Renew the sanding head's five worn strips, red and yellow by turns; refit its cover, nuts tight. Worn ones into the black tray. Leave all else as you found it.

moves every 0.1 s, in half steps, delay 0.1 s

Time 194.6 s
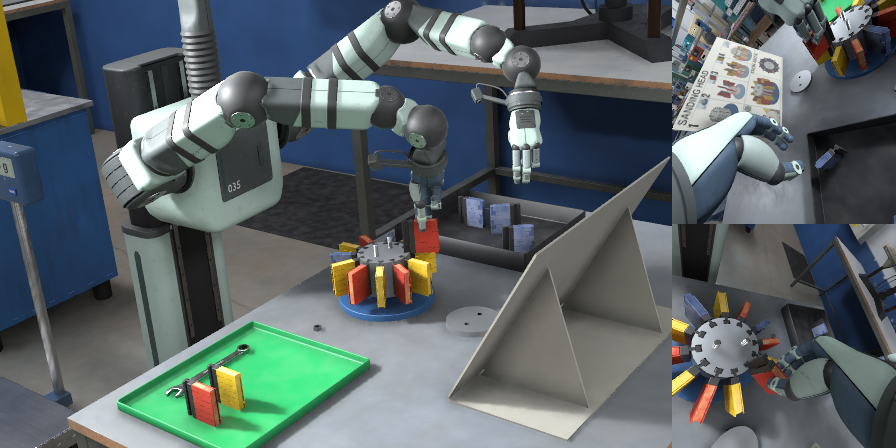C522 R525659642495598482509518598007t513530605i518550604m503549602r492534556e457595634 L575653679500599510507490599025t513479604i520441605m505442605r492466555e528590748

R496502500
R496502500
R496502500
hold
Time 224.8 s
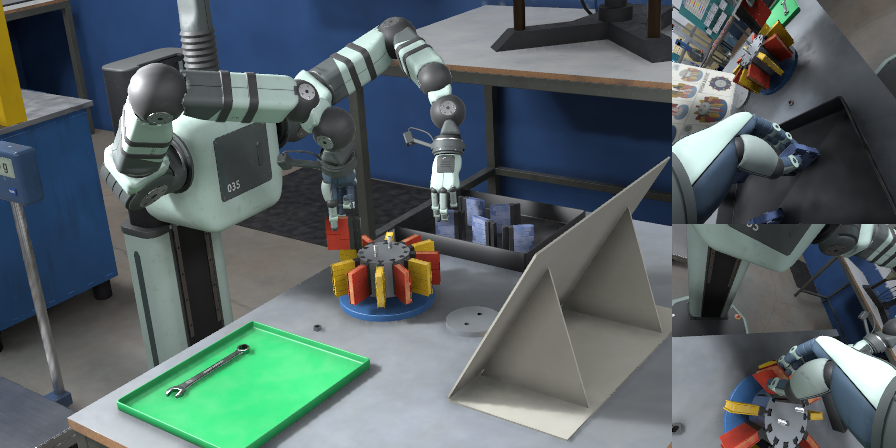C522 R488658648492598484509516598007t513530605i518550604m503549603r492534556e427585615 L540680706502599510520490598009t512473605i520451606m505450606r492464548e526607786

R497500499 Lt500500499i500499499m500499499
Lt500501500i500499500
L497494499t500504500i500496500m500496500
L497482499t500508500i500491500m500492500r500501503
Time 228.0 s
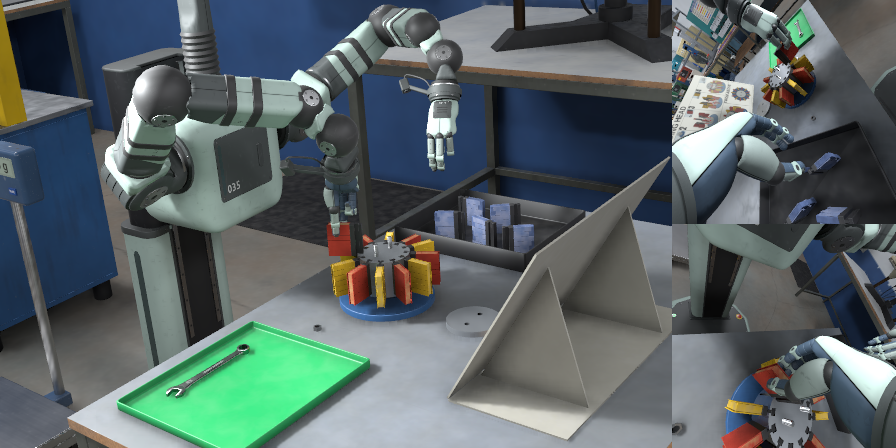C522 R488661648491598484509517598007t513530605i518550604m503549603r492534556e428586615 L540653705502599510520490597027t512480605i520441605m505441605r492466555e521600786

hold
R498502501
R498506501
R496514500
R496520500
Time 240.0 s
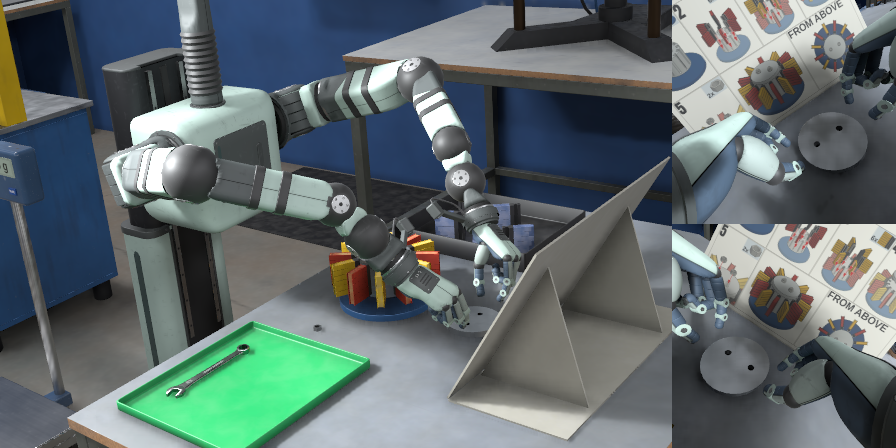C522 R532689605524593528576500435014t512521605i513558605m505537562r492528556e437614603 L553688627476593472424500565015t513480604i512442605m505463563r492472556e533615720

R502516506 L493514497
R503508508 L492508495
R505504511 L491504494
R508504512 L491502494
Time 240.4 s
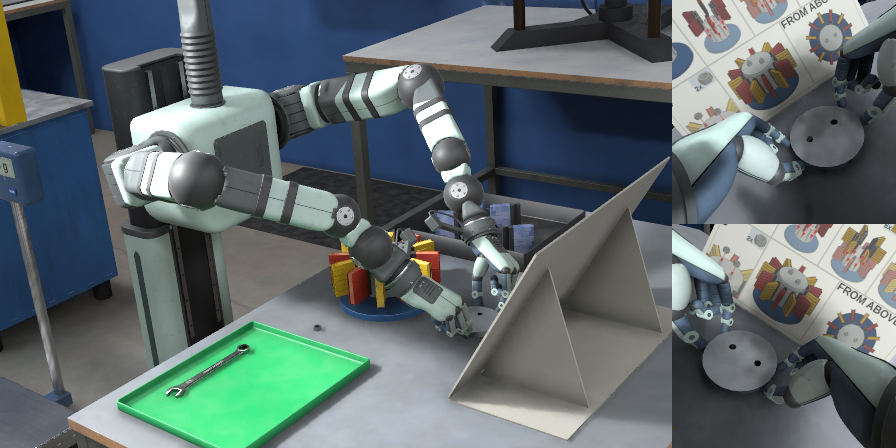C522 R533693606525593528576499435014t512521605i513558605m505537562r492528556e439616603 L551692626476593472424500565015t512480604i512442605m505463563r492472556e533618719

R506504510 L491502494
R505504511502500499500 L491502494t501500500i501501500
R505506511t502501500 L491502494
Rt503501500i501499500
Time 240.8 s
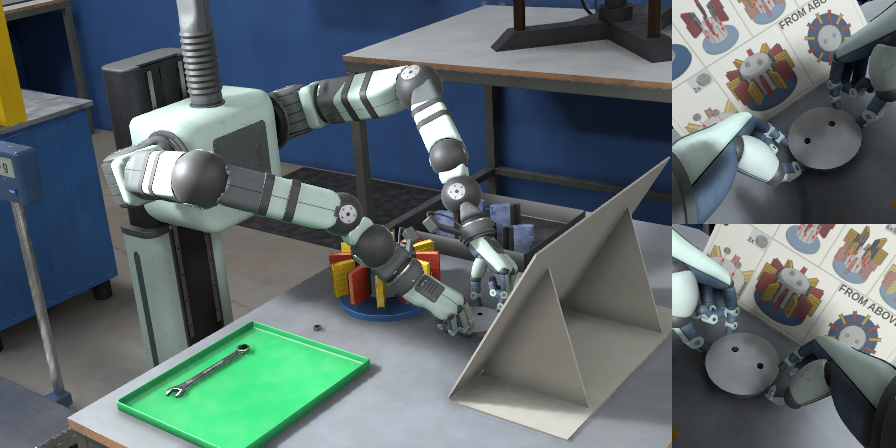C522 R534693607525593528576499435015t511520605i512559605m505537562r492528556e440617604 L551692625476593472424500565015t512480604i512441605m505463563r492472556e532618718

Ri501498500 Lt502499500
Rt504502500
R503504512
R503500512t504503500 L491498494
R505494511 L491490494
R503480512i501497500 L491478494
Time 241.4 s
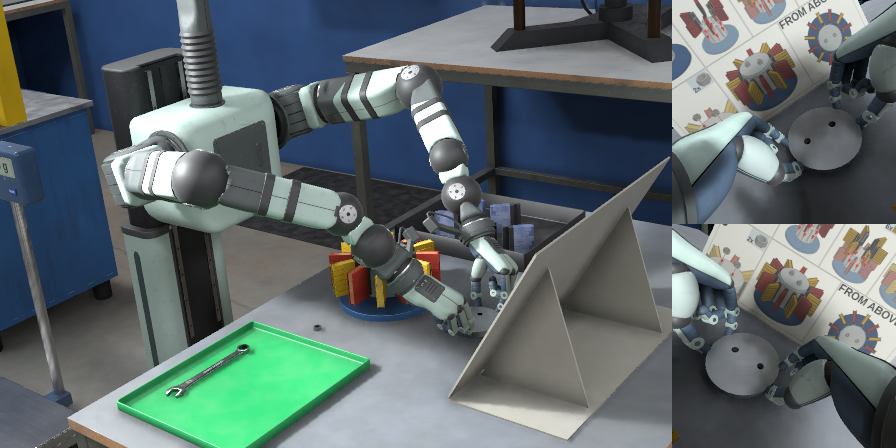C522 R534693607525593528575499434015t511520604i512559605m505537562r492528556e440617604 L551692625476593472424500564015t512480604i512441605m505463563r492472556e532618717

R503464512 L490462495i501502500
R501448513 L489448498
R501442513 L489444498e498482504
R502442511 L490442495
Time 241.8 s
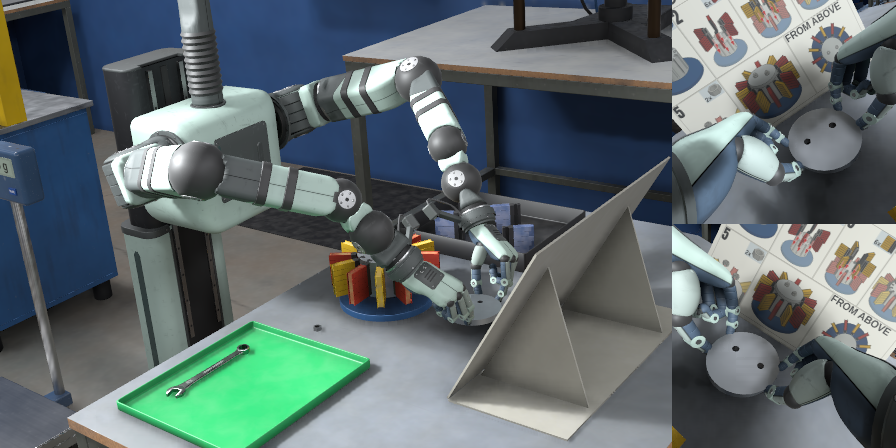C522 R534686607525593528575499434014t511521605i512559605m505537562r492528556e439613605 L551684625476593472423500564015t511480604i512441605m505463563r492472556e532614719

R504442510 L490444495
R502442511 L490442495
R502440511 L488442496
R499438513e495478508 L486438497
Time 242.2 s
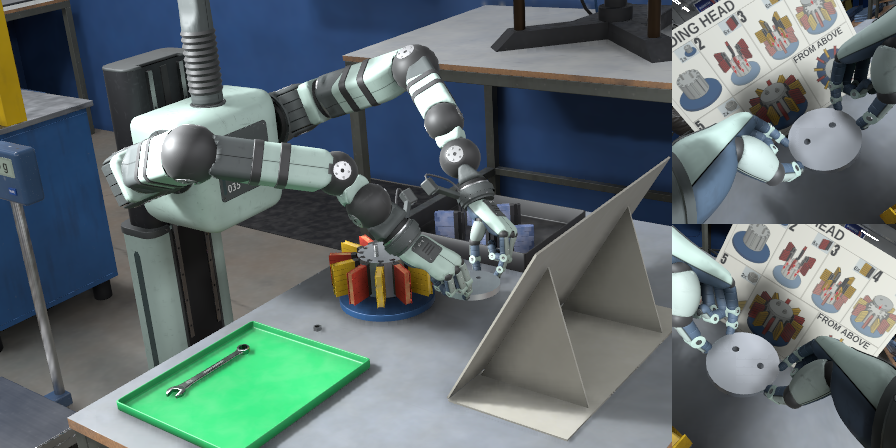C522 R534674607525593528575499434014t511521605i512559605m505537562r492528556e437606606 L551673625476593472423500564015t511480604i512441606m505463563r492472556e531608720

R496436517e493478507 L486436500
R490438521e488474508 L478438507
R482440528e484472505 L470442512
R472450534 L461450520
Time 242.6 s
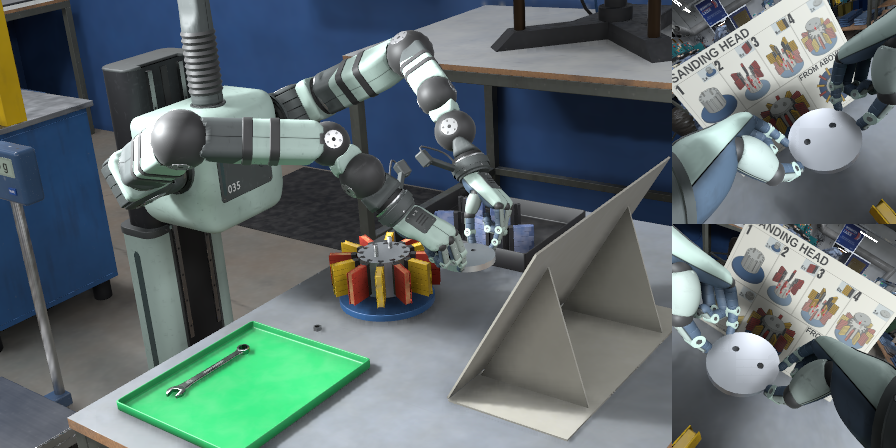C522 R532662608525593528575499434014t511521605i512559605m505537562r492528556e434601607 L549661626476593472424500564015t511480604i512441606m505463563r492472556e529602722

R465460541 L453458527
R460472545 L448472531
R458480546 L445480533
R456488547 L444488536
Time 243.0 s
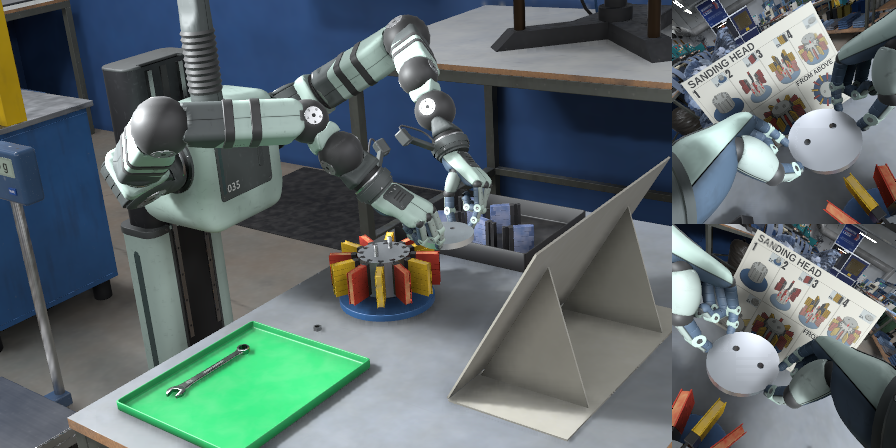C522 R524656615525593528575499434014t511521605i512559605m505537562r492528556e427595607 L541655633476593472424500564015t511480604i512441606m505463563r492472556e528596729

R456492550 L444492536
R455496548 L444496536
R455496548 L444496536e501494523
R455498548 L444496536e500496522
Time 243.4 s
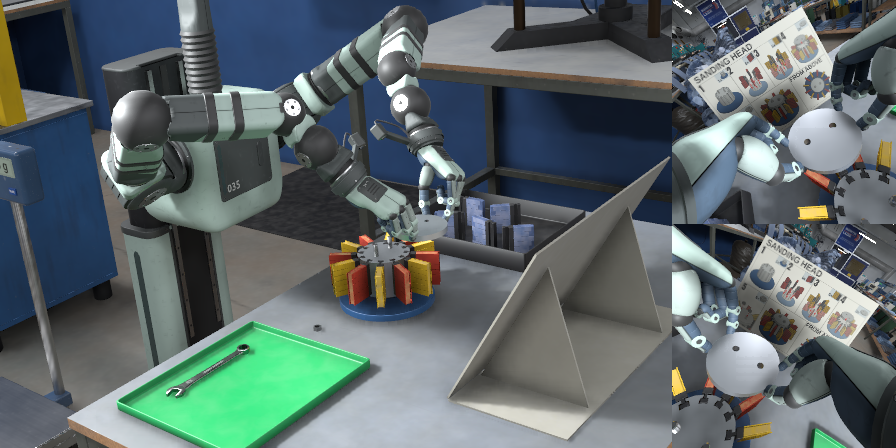C522 R514655624525593528575499434014t511521605i512559605m505537562r492528556e421592606 L531654641476593472424500564015t511480604i512441606m505463563r492472556e528592736

R455500548 L444500536498500501500e497494518
R455504548 L444504536e495492515
R455508545502496499500 L448508533e496494512
R465514539 L455514526e499498506
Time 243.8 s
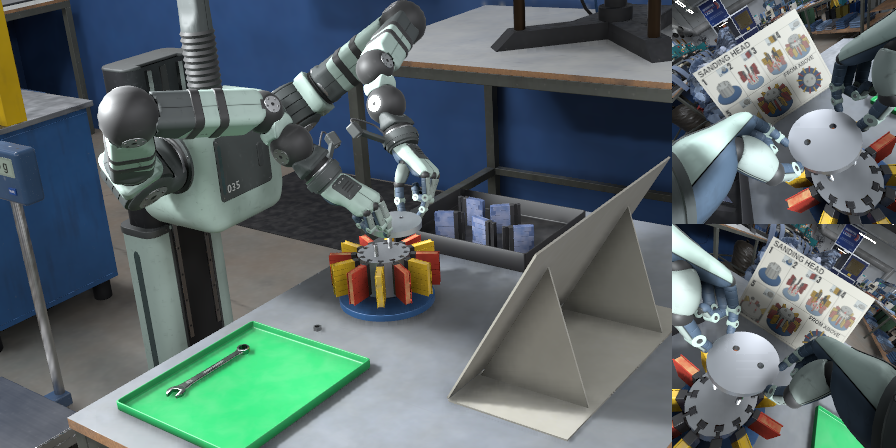C522 R504656632525593528575499434015t512521605i512559605m505537562r492528556e416590606 L521655649476593472423500564015t511480604i512441606m505463563r492472556e527591742

R476520530 L466518517500502500500e503504498
R489516519 L478516507e504506495
R499510513 L488510500
hold
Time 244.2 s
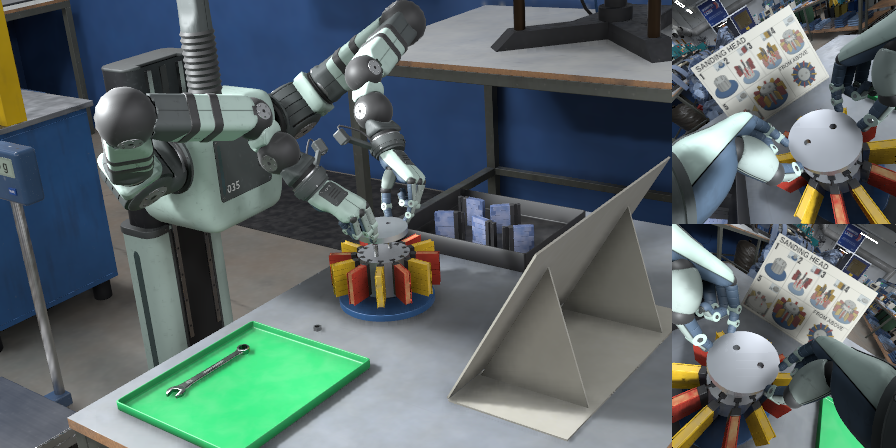C522 R499660636525593528576500435014t512521605i512559605m505537562r492528556e415590606 L516659653476593472423499564015t511480604i512441606m505463563r492472556e528591743

hold
hold
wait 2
R503498508 L492498495497500499500
R503500508499496498500 L491500496
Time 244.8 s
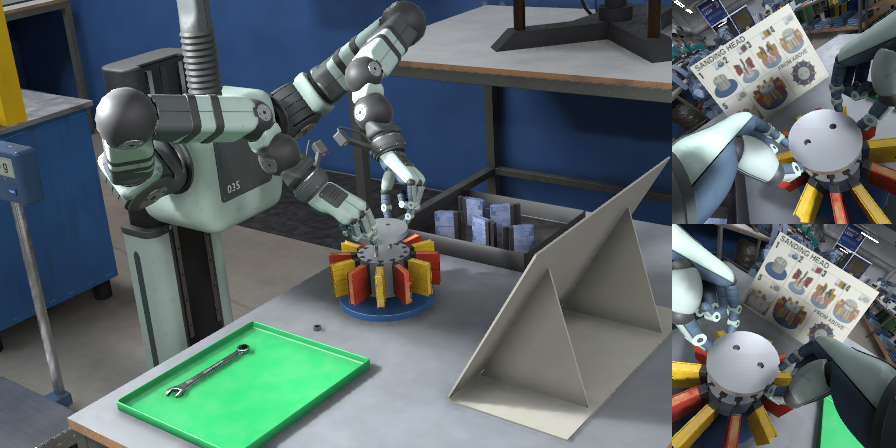C522 R499661636524593528576500435014t512521605i512559605m505537562r492528556e415591606 L516659653476593472423499564015t511480604i512441606m505463563r492472556e528591743

R504504507499494498500 L491504496498498501500
R504506507502492499500 L492508498498496501500
R504508507 L491510496
R504508507 L491510496
